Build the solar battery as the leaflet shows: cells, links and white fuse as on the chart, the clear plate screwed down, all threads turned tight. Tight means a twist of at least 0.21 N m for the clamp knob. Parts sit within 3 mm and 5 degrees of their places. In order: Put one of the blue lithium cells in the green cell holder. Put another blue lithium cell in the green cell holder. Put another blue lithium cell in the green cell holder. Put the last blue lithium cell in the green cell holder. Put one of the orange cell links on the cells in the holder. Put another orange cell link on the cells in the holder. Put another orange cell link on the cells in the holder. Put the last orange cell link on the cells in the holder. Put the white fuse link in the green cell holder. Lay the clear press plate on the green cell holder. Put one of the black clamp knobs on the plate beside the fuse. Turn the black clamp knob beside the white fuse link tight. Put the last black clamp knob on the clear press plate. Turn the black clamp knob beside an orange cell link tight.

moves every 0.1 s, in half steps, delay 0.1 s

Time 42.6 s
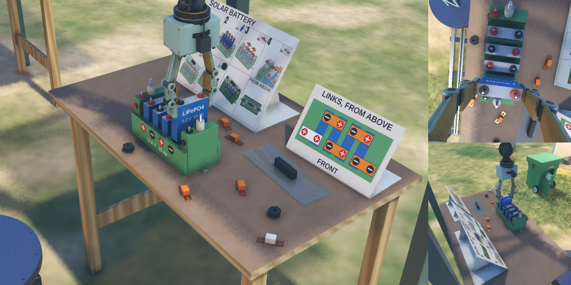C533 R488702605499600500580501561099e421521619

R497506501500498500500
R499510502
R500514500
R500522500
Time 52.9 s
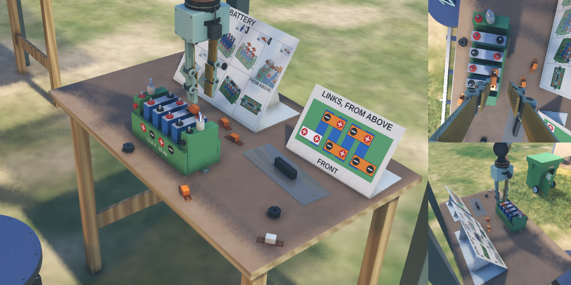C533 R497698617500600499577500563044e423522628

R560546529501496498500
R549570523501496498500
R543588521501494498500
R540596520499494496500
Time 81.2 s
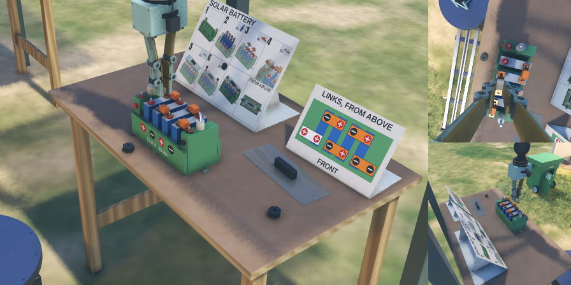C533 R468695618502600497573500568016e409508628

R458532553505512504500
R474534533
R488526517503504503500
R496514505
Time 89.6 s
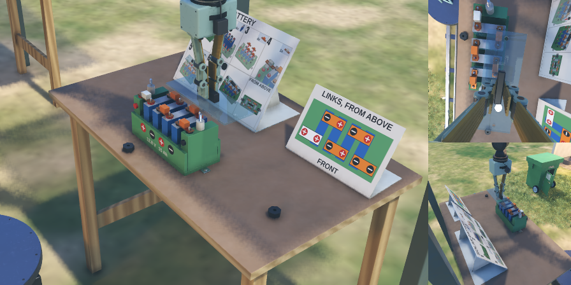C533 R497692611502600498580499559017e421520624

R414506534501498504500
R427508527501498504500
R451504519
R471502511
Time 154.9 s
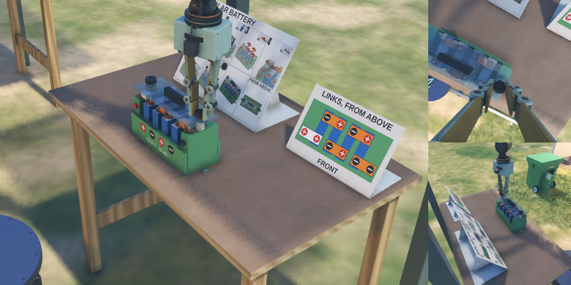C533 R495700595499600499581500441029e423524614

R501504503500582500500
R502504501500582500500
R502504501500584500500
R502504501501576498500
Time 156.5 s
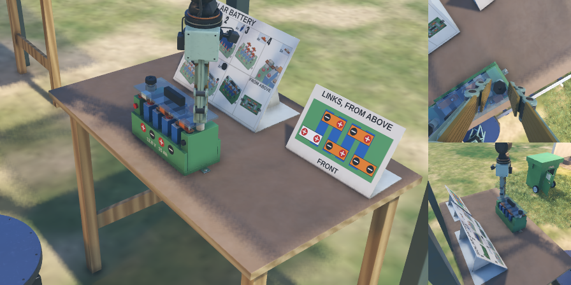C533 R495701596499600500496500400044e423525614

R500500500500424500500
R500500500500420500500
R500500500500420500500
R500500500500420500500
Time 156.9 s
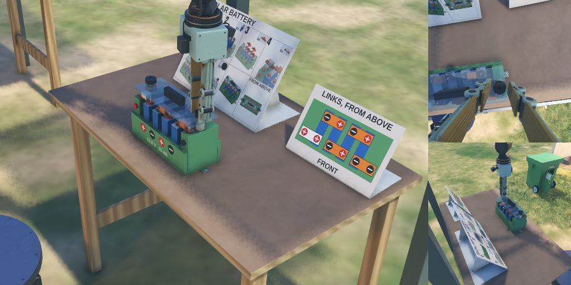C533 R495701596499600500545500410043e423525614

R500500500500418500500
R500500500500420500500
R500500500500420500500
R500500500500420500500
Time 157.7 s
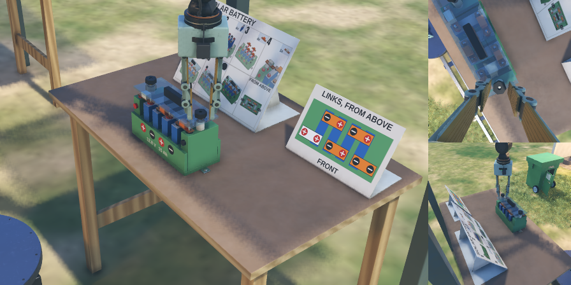C533 R495700596500600499599500513043e423525614

R500500500500420500500
R500500500500420500500
R500500500500420500500
R500500500500420500500
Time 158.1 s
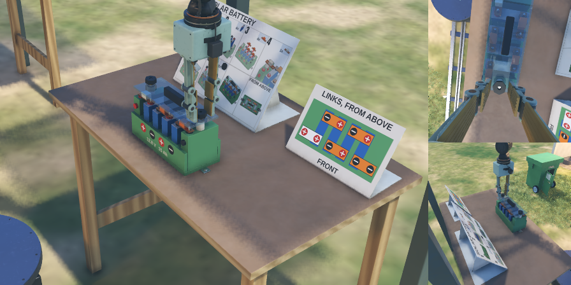C533 R495701596500600499573500568043e423524614

R500500500500420500500
R500500500498422499500
R500500500498422499500
R500500500500422500500
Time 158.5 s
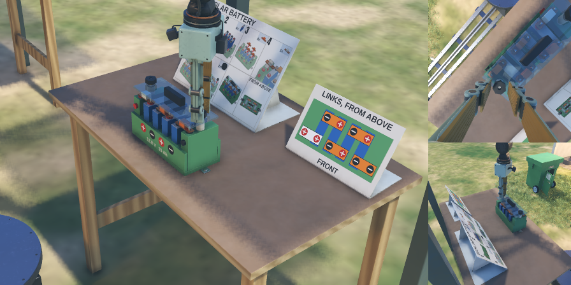C533 R495701596501600499521501598043e423524614

R501500498500422500500
R501500498500422500500
R500500500500424500500
R500500500500424500500
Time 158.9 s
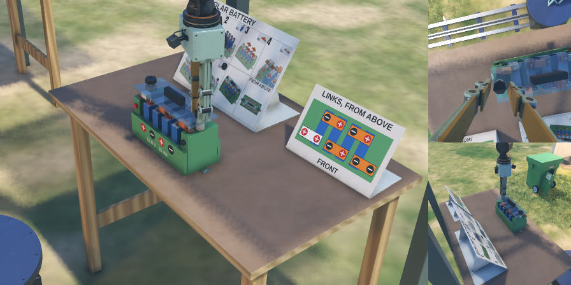C533 R495700595501600500462501592043e423524614

R500500500500424500500
R500500500500422500500
R500500500500422500500
R500500500500424500500
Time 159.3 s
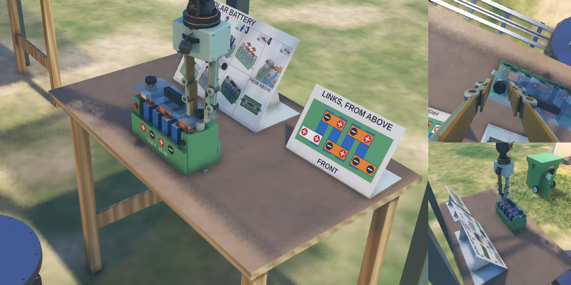C533 R495701596501600500416501555043e423524613

R500500500500422500500
R500500500500420500500
R500500500500420500500
R500500500500422500500
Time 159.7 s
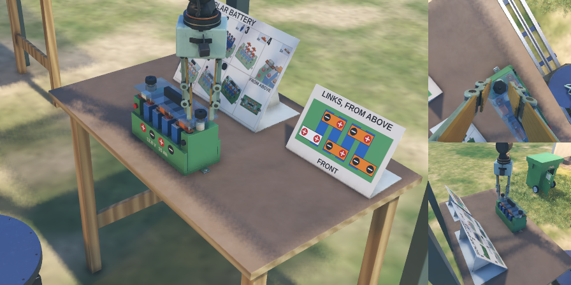C533 R495701596500600501400500498043e423524613

R500500500500420500500
R500500500500426500460
R500500500500450500460
R500500500500474500460
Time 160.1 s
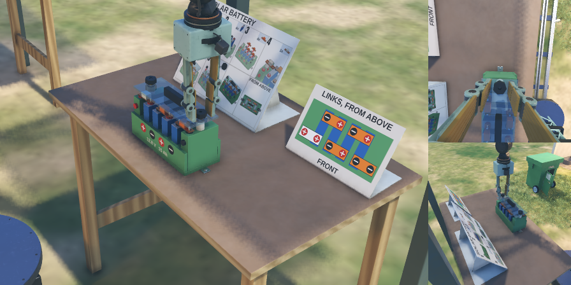C533 R495700595500600501419500442043e423525613

R499500502500490500460
R499500502500506500469
R500500500500536500500
R500500500500566500500
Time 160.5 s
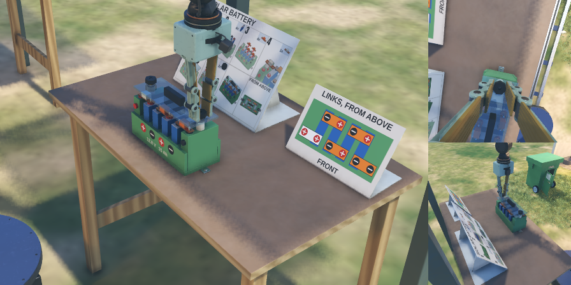C533 R495701595500600501425500434029e423525613

R500500500500580500500
R499500502500580500500
R499500502500578500500
R501500503500578500500
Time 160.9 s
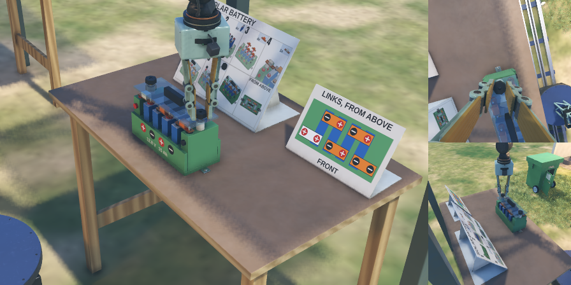C533 R495701595501600501401501483029e423524613

R500500500500578500500
R502500501500578500500
R502500501500578500500
R502500501500580500500
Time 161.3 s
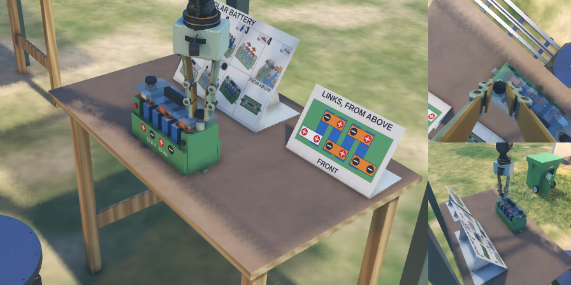C533 R495701595501600500409501541029e423524614

R502500501500578500500
R502500501500578500500
R502500501500580500500
R502500501500580500500
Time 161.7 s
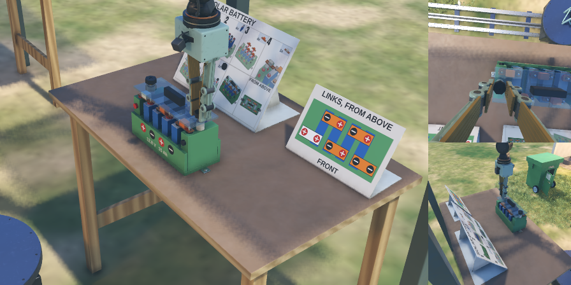C533 R495701595501600499449501586029e423524614

R502500501500578500500
R502500501500578500500
R502498501500578500500
R502498501500578500500
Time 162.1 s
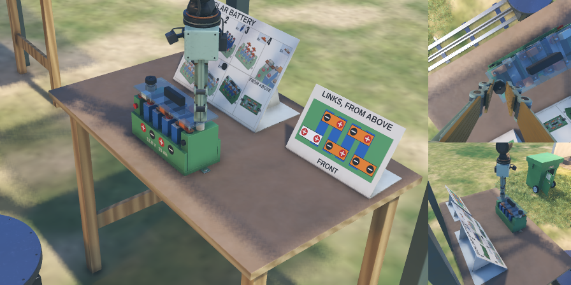C533 R495701596500600499507501600029e423524614

R500498500500578500500
R500498500500578500500
R500498500500580500500
R500498500500578500500
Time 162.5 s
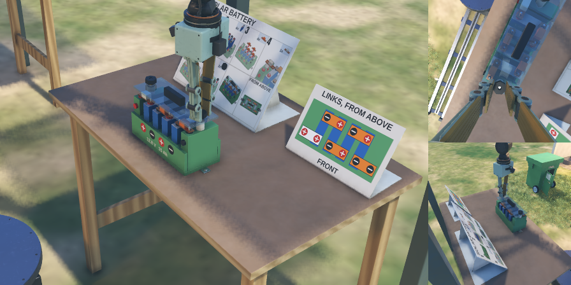C533 R495701596500600499562501578029e423524614

R500498500500578500500
R500498500500580500500
R500498500500582500500
R500498500500582500500
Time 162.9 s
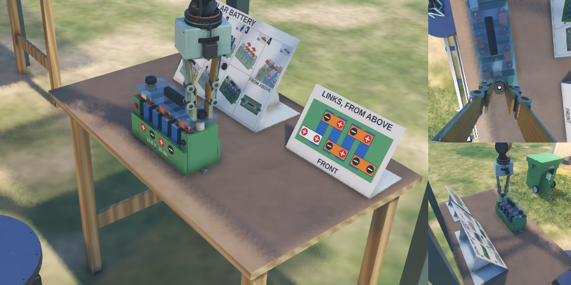C533 R495701596499600499596501529029e423525614

R500498500500580500500
R500498500500580500500
R500498500500582500500
R500498500500582500500
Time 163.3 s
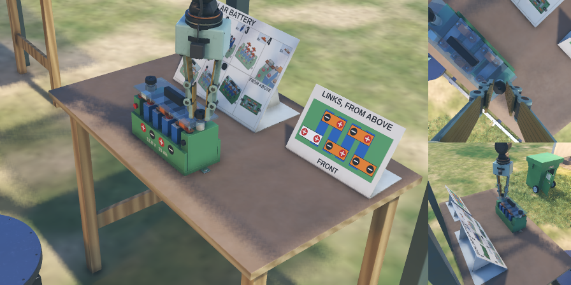C533 R495701596499600500595501467029e423525614

R500498500500582500500
R500498500500582500500
R500498500500582500500
R500498500500582500500
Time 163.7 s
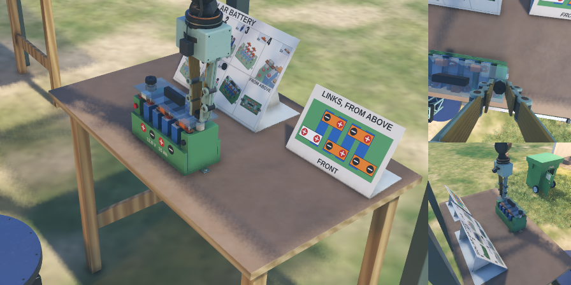C533 R495701596499600500557501418029e423525614

R500498500500582500500
R500498500500570500500
R500498500500538500500
R500498500500512500500
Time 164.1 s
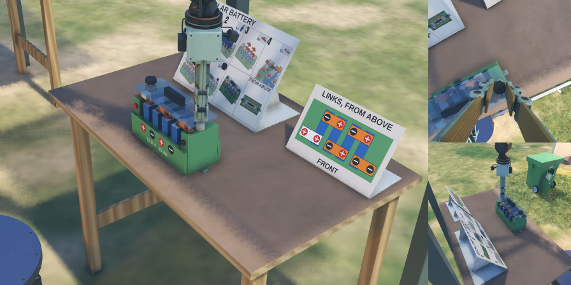C533 R495701595499600501501501400029e423525613

hold
hold
R500498500500498500515
hold
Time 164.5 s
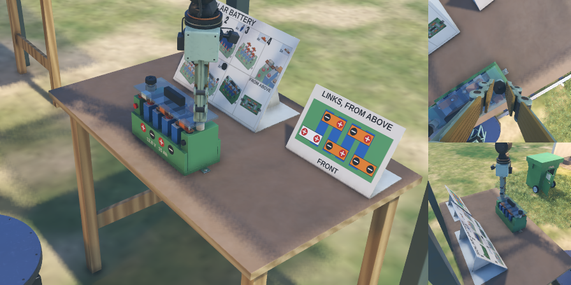C533 R495701595499600501495501400029e423525613

hold
hold
R499500502500490500500
R499500502500460500500
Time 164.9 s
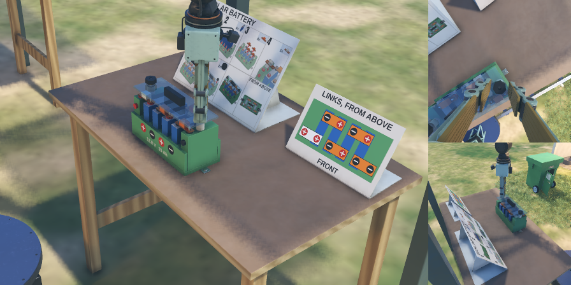C533 R495701596499600501497501400044e423525613

R500500500500432500500
R501500498500420500500
R500500500500420500500
R500500500500420500500
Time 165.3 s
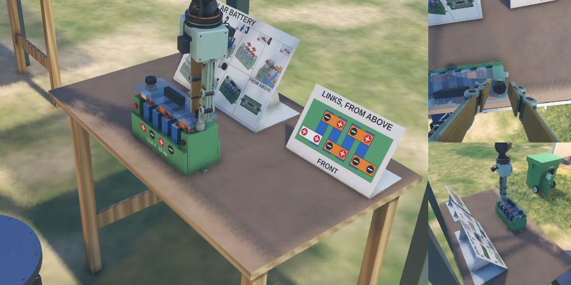C533 R495700595499600500546501411044e423525614

R500500500500420500500
R500500500500420500500
R500500500500420500500
R500500500500420500500
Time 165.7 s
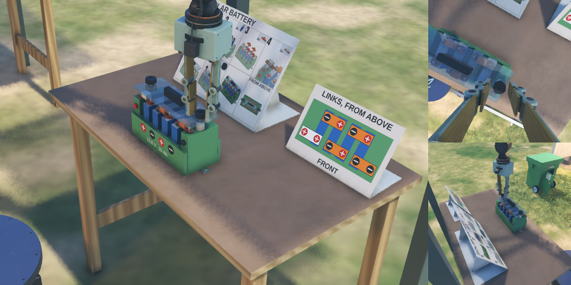C533 R495700596499600500589501454044e423525614

R500500500500420500500
R500500500500420500500
R500500500500420500500
R498500499500420500500
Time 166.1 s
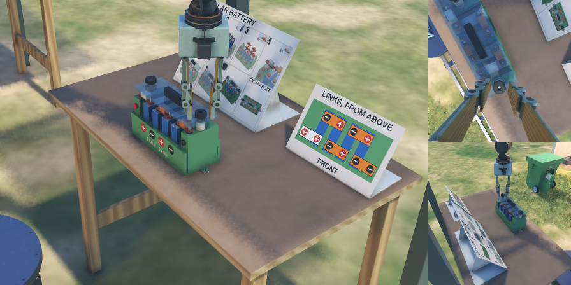C533 R495701596499600499599501514044e423525614

R498500499500420500500
R500500500500420500500
R502500501500420500500
R500500500500420500500
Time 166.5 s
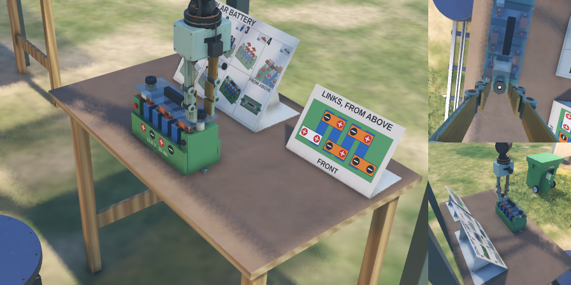C533 R495701596500600499572501569044e423524614

R500500500500420500500
R500500500500422500500
R500500500500422500500
R500500500500422500500
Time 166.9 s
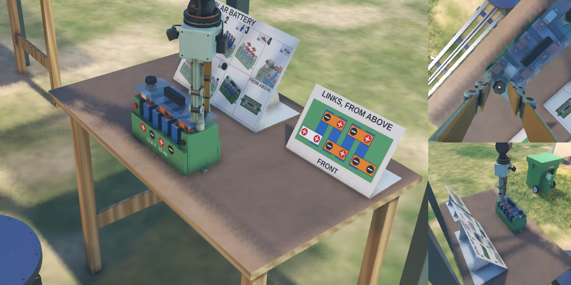C533 R495701596500600499519501598044e423524614

R501500498500422500500
R500500500500424500500
R500500500500424500500
R502500501501422498500
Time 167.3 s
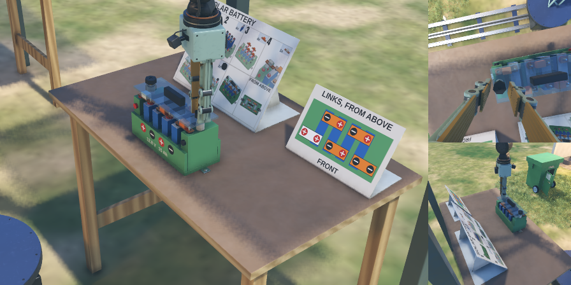C533 R495701596500600500461500592044e423524614

R502500501501422498500
R500500500500422500500
R500500500500424500500
R500500500500424500500
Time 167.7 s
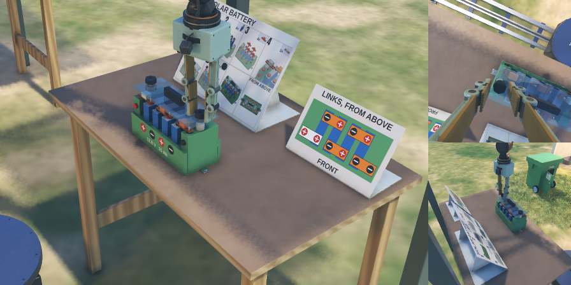C533 R495701596501600500416500554044e423524614

R498498499500422500500
R500500500500420500500
R500500500500420500500
R500500500500420500500
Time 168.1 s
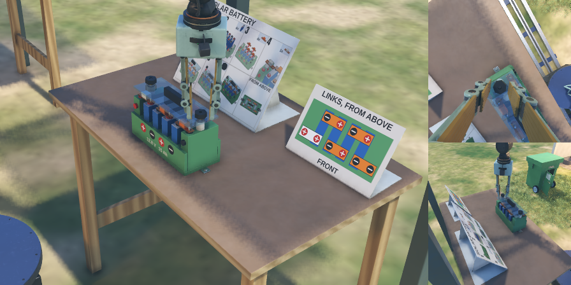C533 R495701596500600501400500496044e423524613

R500500500500420500500
R500500500500422500460
R500500500500438500460
R498500499500464500460
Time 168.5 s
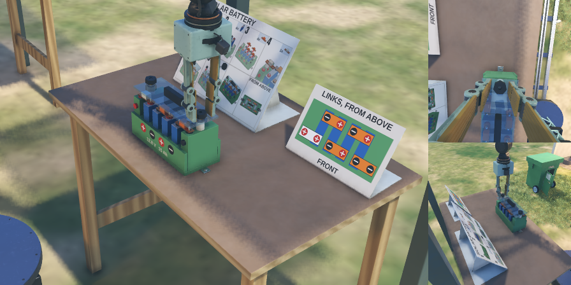C533 R495700596500600501419500441039e423525613

R500500500500486500467
hold
R500500500501524498500
R500500500501558498500
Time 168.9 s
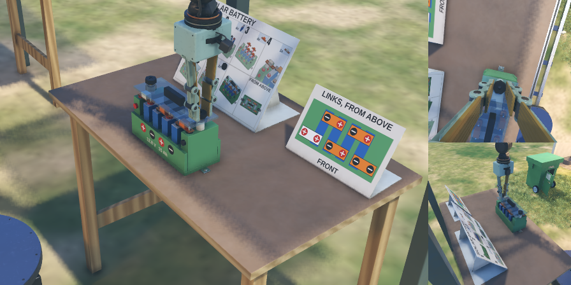C533 R495700596500600501425500434029e423525613

R500500500500576500500
R502500501500578500500
R502500501500578500500
R500500500500580500500
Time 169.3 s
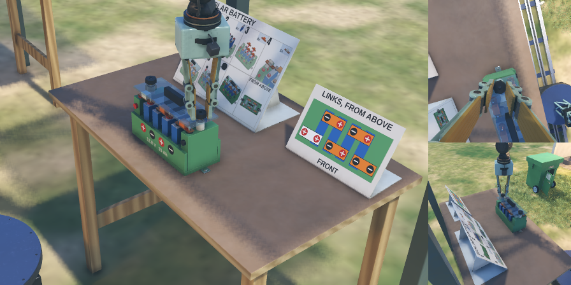C533 R495700596500600501401500484029e423524613

R500500500500580500500
R500500500500578500500
R500500500500578500500
R500500500500578500500
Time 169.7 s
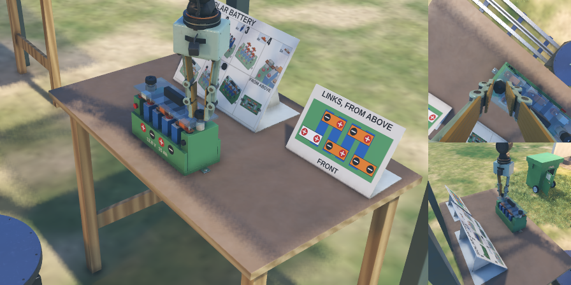C533 R495701596501600500410500543029e423524613

R500500500500578500500
R500500500500578500500
R500500500500578500500
R500500500500578500500
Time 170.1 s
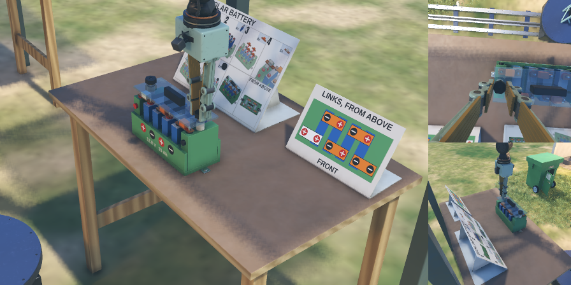C533 R495701596501600500450500587029e423524614

R500500500500578500500
R500500500500578500500
R500500500500578500500
R500500500500578500500
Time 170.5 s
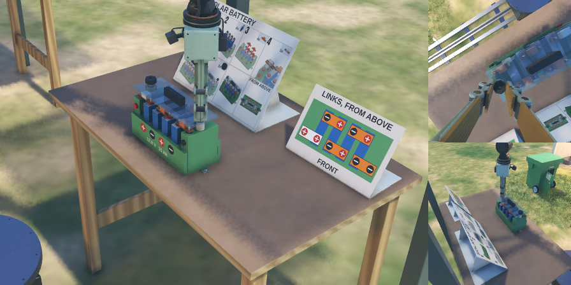C533 R495701596500600499508501600029e423524614

R500500500500578500500
R500500500500578500500
R500500500500578500500
R500500500500578500500
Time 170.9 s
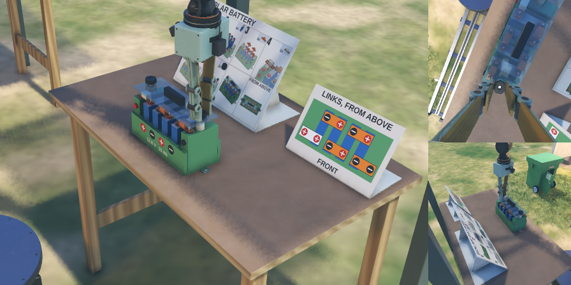C533 R495701596500600499563501577029e423524614

R500500500500580500500
R500500500500580500500
R500500500500580500500
R500500500500580500500
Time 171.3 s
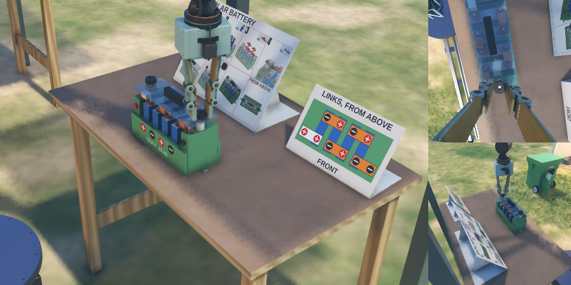C533 R495701595500600499596501527029e423525614

R500500500500580500500
R500498500500582500500
R500498500500582500500
R500498500500582500500
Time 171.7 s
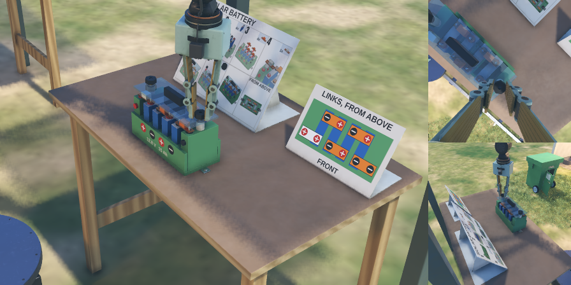C533 R495701595499600499594501466029e423525614

R500498500500582500500
R500498500500580500500
R500498500500582500500
R500498500500582500500
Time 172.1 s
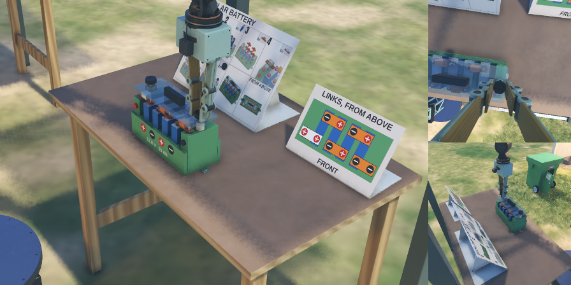C533 R495701595499600500556501417029e423525614

R500498500500582500500
R500498500500580500500
R500498500500552500500
R500498500500520500500
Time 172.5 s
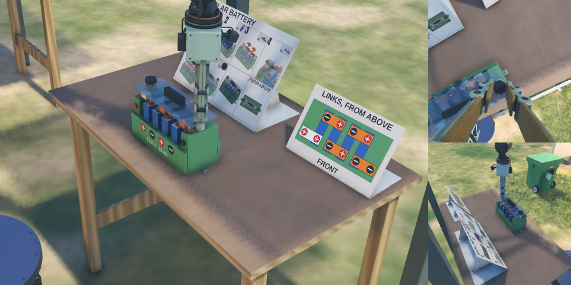C533 R495701595499600501499501400029e423525613

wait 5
R500496500
hold
hold
R500496500501500498514
hold
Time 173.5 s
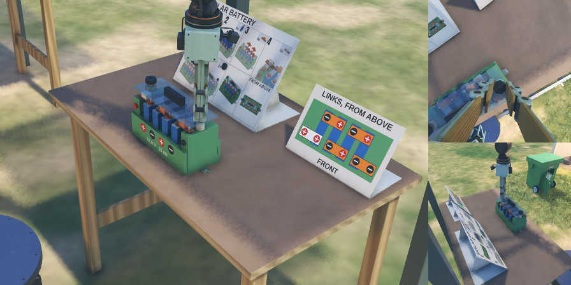C533 R495701595499600500496500400029e423525613

hold
R500496500500500500500
hold
hold
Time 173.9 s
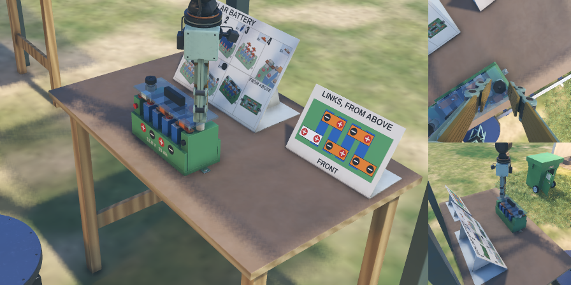C533 R495700595499600500496500400043e423524613

R500502500500488500500
R500502500500456500500
R500500500500430500500
R500498500500420500500
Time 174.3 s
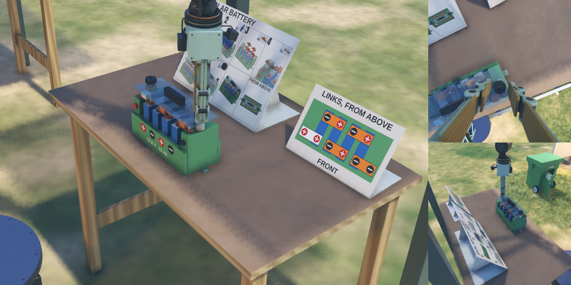C533 R495700595499600500518500402043e423525613

R500500500500418500500
R500502500500418500500
R500500500500420500500
R500498500500420500500
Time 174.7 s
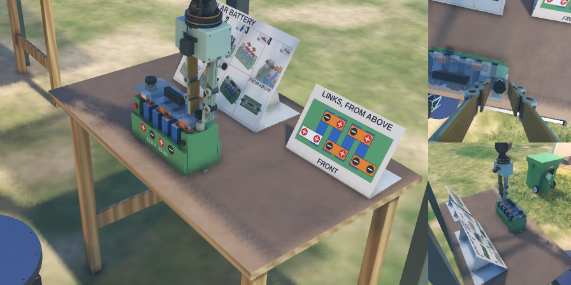C533 R495700595499600500572500431043e423525614

R500500500500420500500
R500500500500420500500
R500500500500420500500
R500500500500420500500
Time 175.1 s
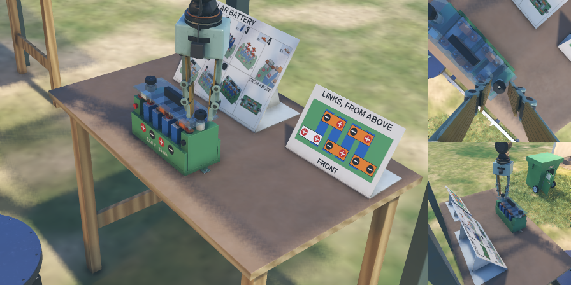C533 R495700595500600500599500485043e423525614

R500500500500420500500
R500500500500420500500
R498500499500420500500
R500500500500420500500
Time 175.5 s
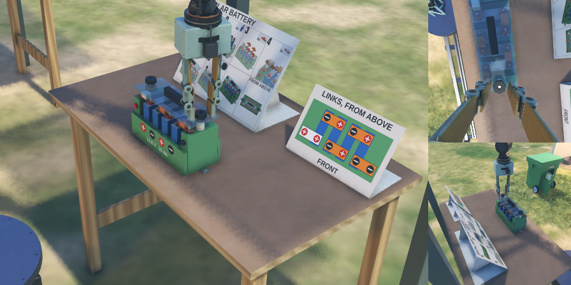C533 R495700596500600499589500545043e423524614

R500500500500420500500
R500500500500420500500
R500500500500420500500
R500500500498422499500
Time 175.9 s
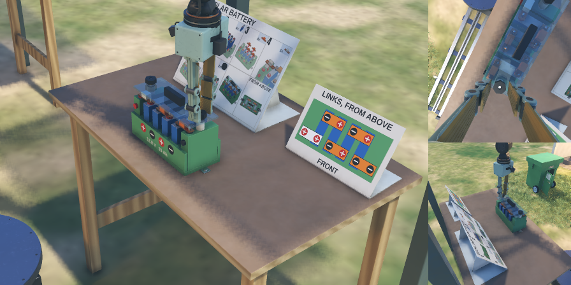C533 R495700596500600500546500589043e423524614

R500500500498424499500
R500500500500424500500
R501500498500424500500
R500500500500424500500
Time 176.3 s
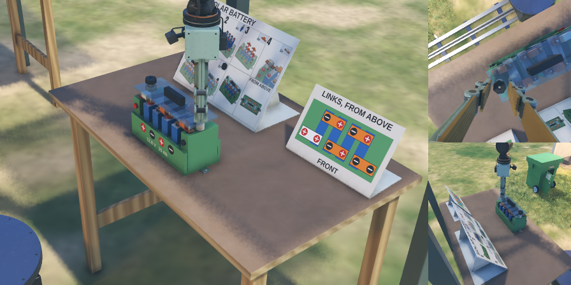C533 R495700595501600499489501599043e423524614

R502500501500422500500
R502500501500422500500
R500500500500424500500
R498500499500424500500
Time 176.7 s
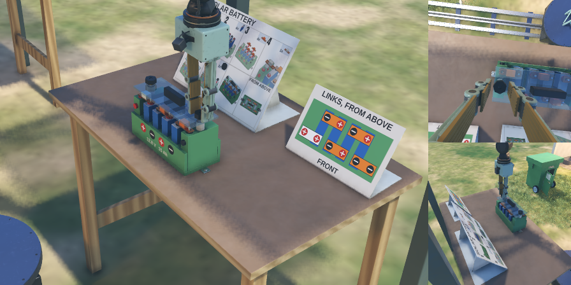C533 R495700596501600500435501576043e423524614

R500500500500422500500
R500500500500424500500
R500500500500426500460
R500500500500444500460
